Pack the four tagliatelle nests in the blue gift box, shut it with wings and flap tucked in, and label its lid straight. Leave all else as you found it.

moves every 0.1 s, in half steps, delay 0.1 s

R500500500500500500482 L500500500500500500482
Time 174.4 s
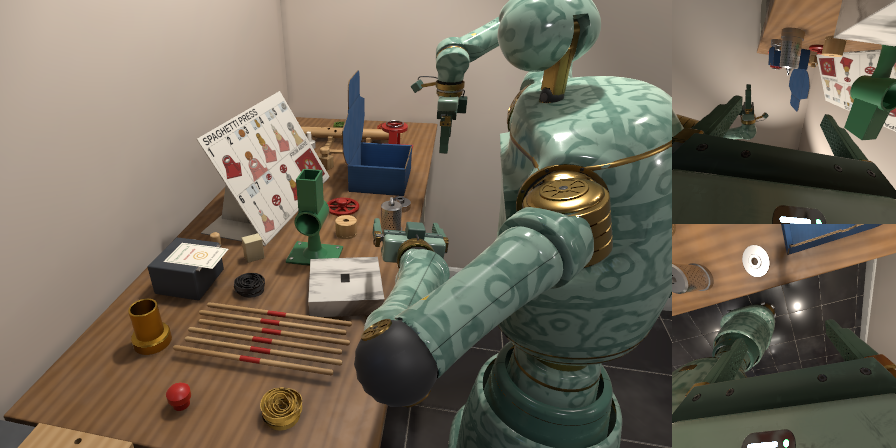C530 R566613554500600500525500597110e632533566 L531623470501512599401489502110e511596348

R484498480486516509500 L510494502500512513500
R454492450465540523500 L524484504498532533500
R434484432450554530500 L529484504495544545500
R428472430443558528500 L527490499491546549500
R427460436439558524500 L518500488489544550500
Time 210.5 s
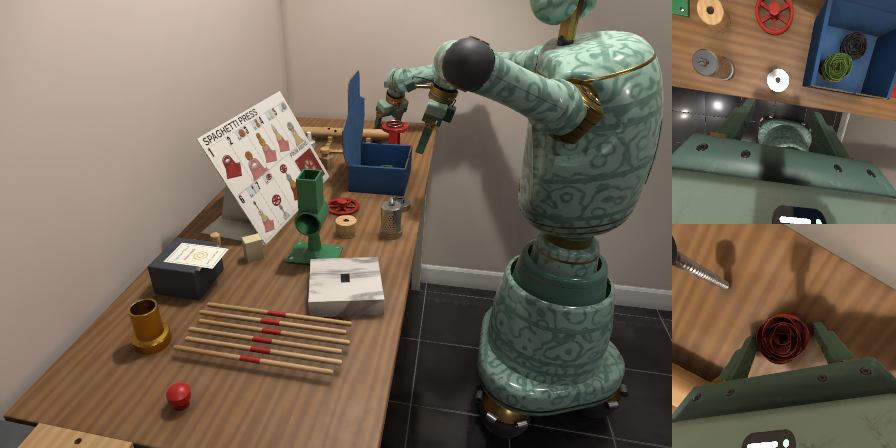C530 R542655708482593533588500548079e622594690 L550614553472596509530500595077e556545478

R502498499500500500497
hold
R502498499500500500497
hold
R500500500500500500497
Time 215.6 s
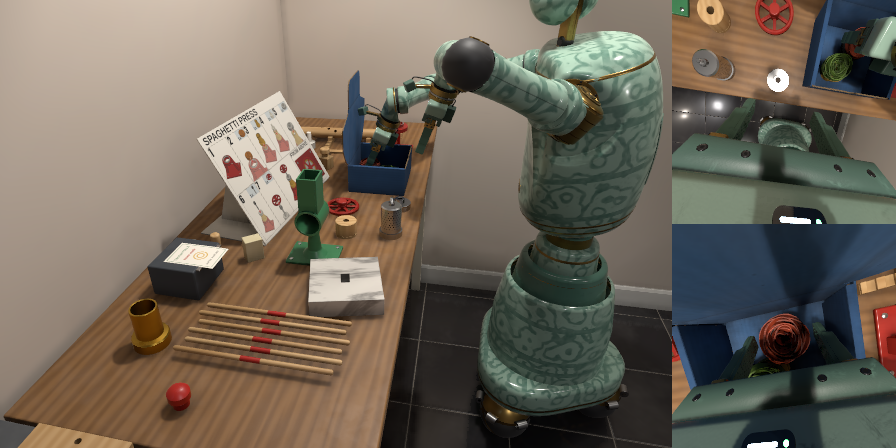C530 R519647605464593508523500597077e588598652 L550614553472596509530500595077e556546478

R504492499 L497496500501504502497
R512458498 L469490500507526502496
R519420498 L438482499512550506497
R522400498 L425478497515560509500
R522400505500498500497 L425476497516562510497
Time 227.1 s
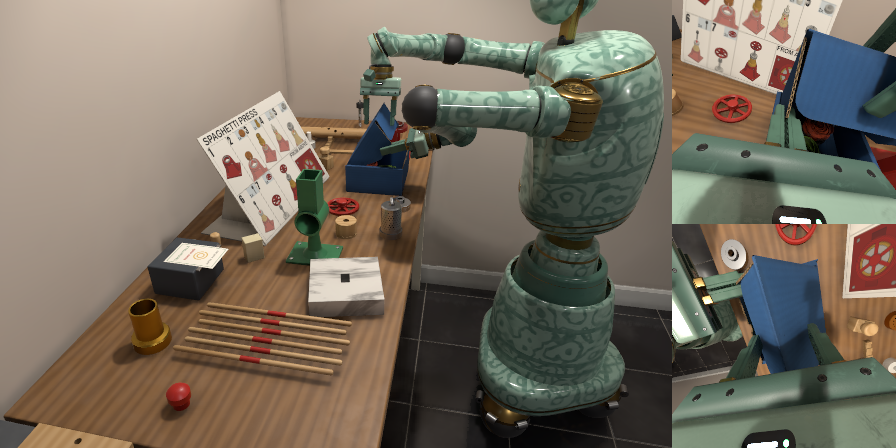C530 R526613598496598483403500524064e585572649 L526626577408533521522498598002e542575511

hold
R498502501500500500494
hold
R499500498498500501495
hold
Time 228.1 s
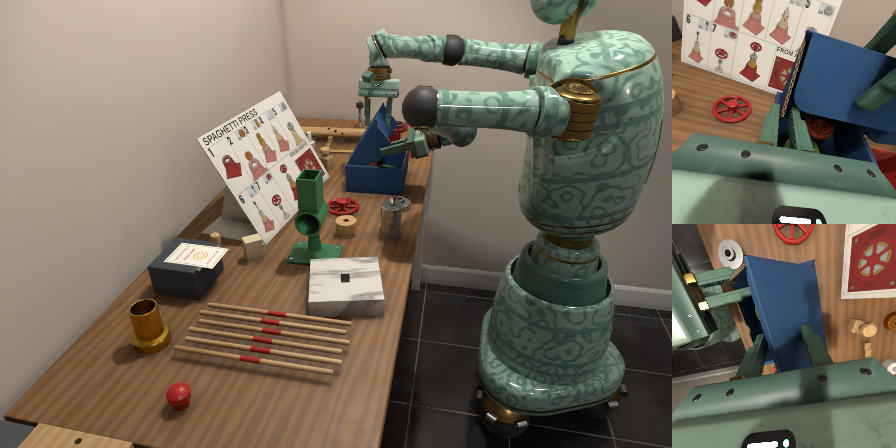C530 R525614599496598483403500524048e585573649 L527626577408532521522498598014e542575511

L535490492e498564478
R502500499501500502500 L565480485499500498500e507638461
R506504498502500506500 L543476455495500481500e513614425
R512508496504500515500 L500476420490500459500e512516385
R516516495506500523500 L477478405484502449500e514450365
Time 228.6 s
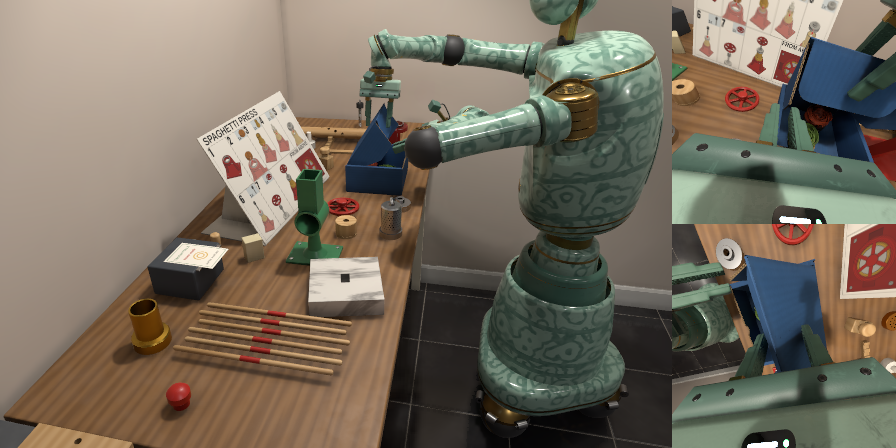C530 R525615598493598484403497524048e585573650 L535622571412542520521498598014e544594502

R521524494508500532500 L472480409481506451500
R523528494508500535500 L473484429472518469500
R522530495508500535500 L475486451463534489500
R519532495508498535500 L478490464457546501500
R517534496508498535500 L478492466455548505500
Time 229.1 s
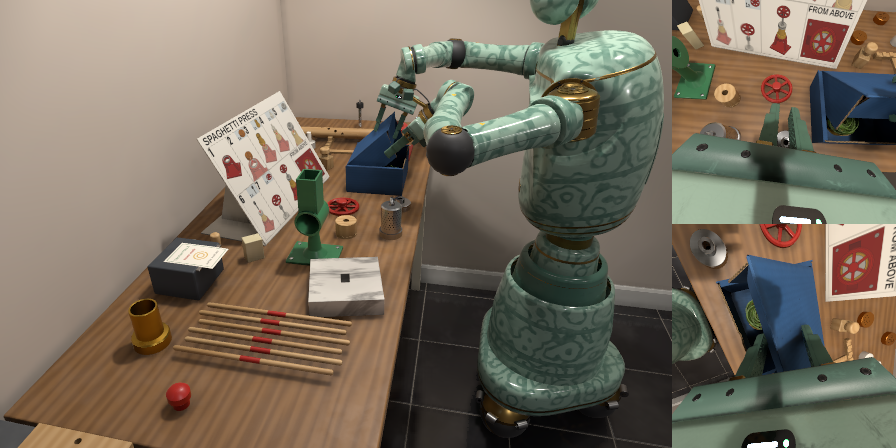C530 R531621597463592492409466523048e590578660 L528618552430570518539516590014e550585472

R515534496509500534500 L475494466457548507500
R512536496509500534500 L472494466457548507500
R512524496503500513500 L474496465455550505500
R513510497495500484509 L474496465455550505500
R512502498492500465500 L475494463457548507500
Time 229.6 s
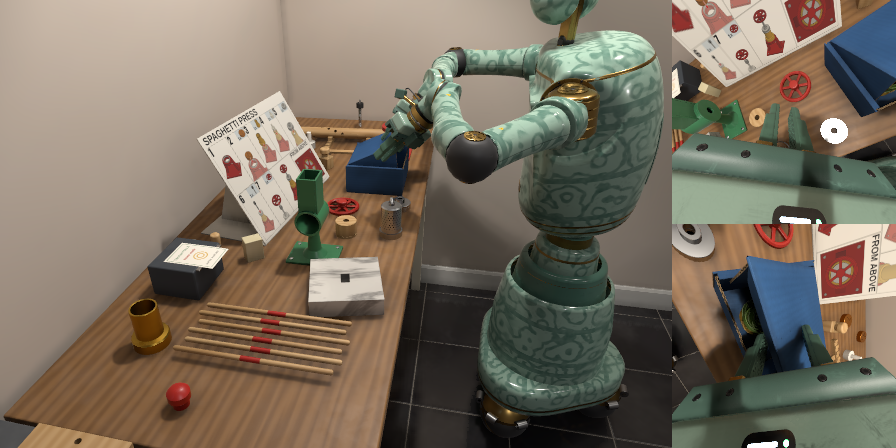C530 R534629596443582496419445521049e593586664 L521616542435574520571549551014e557583460

R512500498491500461512 L477496462457548507500
R516502497490500462500 L478498461455548505500
R519504495491500464516 L480498460457548504500
R522512495493500472500 L478498451464540506500
R523520494496500483507 L473498435474530509500
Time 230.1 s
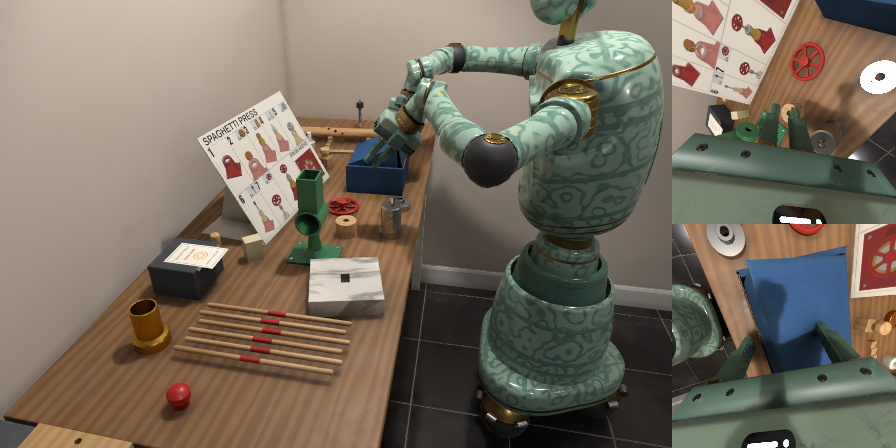C530 R538629595474596489406477524087e591582662 L515616532440578517578562495014e563582453

R522532495498500491500 L472500417484516513500
R516534495 L472502402496504514500
R510532497 L475506394501498514500
R506522498 L478506391503498513500
R503514500 L480508390503498513500
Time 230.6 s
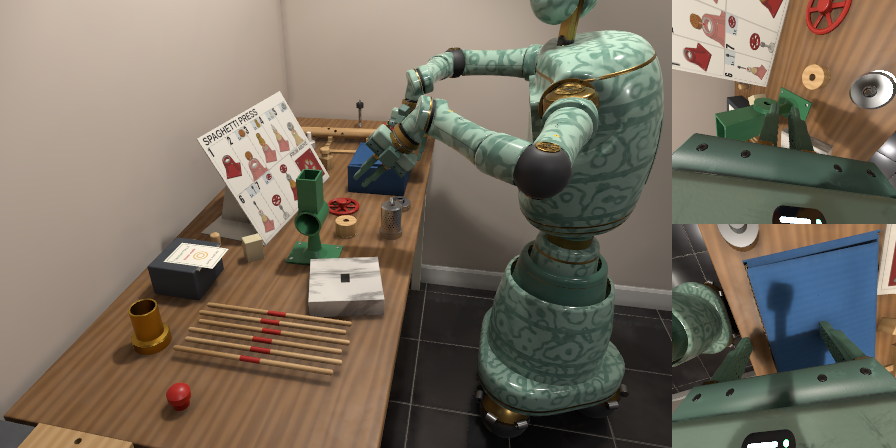C530 R542636594479597487405482524094e591585662 L508617510433573516571568482014e581581439

R501506502499500498494 L478508391503496513500
R501474504 L474510395504496515500
R499432511499502498494 L465512400504496515532e551492484
R495418532490504498500 L450516407503496513500e521502494
R491432559478506495494 L435522417502496509500e490508503
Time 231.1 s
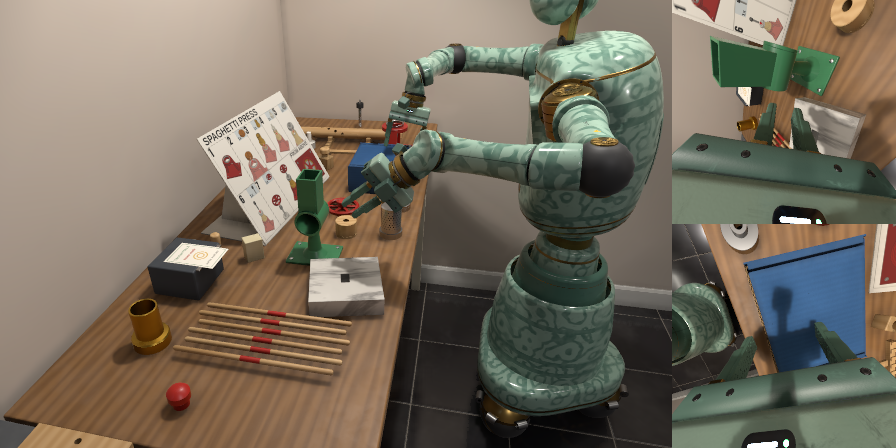C530 R542632595479597487405483524082e592582663 L501620482425563517562577486022e601577431

R486446578471508493500 L422526432501494507500
R486452584469510494494 L411530448501494504500
R486454581471510496500 L411530457501494504500
R488458574472508494494 L416528463501496504500
R492470553481506495500 L437520474501496504500
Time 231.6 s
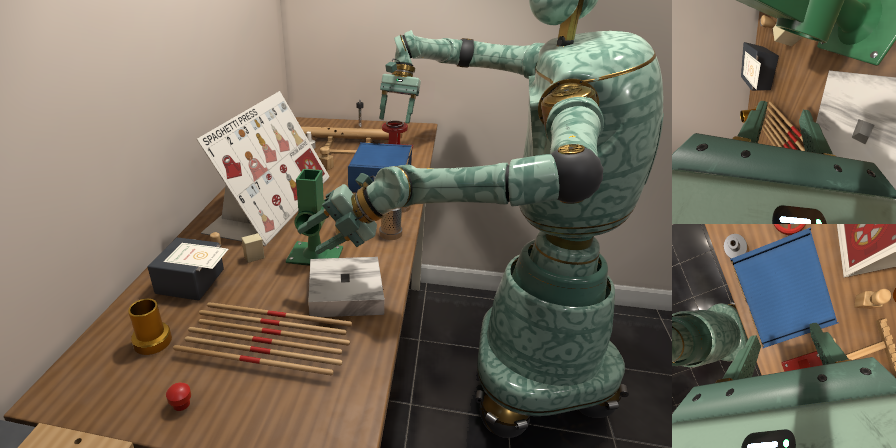C530 R539615616482591463406496535064e603581678 L477628463420558514557581490046e591580434

R496484529490502498494 L464510488
R499492511 L486502496
R501496504500502500494
hold
R502500499500500500494
